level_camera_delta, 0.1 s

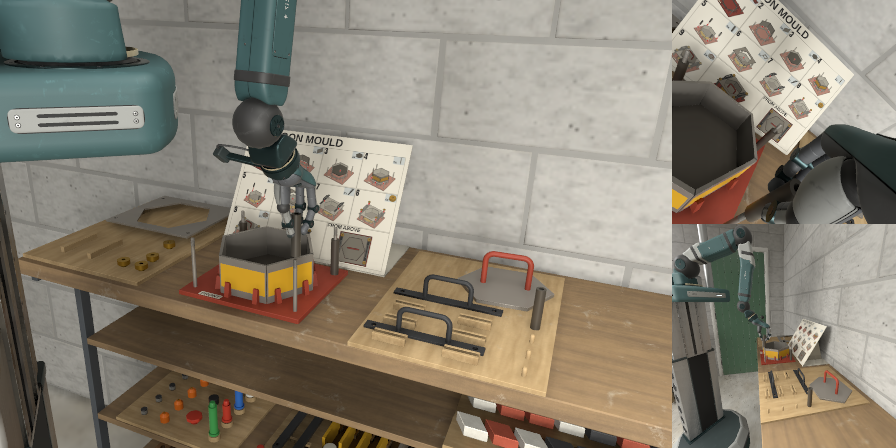R -63 372 971, 0 100 0, 54 0 84, 9, tips 15 35 125, 22 59 126, 4 59 125. Base. Camera 553, 1 35 94, 100 -3 0

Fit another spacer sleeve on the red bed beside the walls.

R499502502500500500491t502512496i499492497m500496498 B500500500
